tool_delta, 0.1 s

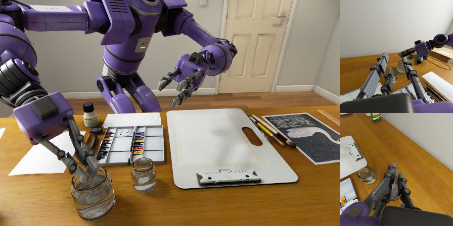R -169 289 306, 65 60 -46, -65 12 -75, 11. L 2 195 503, -45 5 -89, -84 -36 40, 36. Camera 416, 0 47 88, 100 1 0

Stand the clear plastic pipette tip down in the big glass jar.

R492499504500500500499 L500500500500500500500
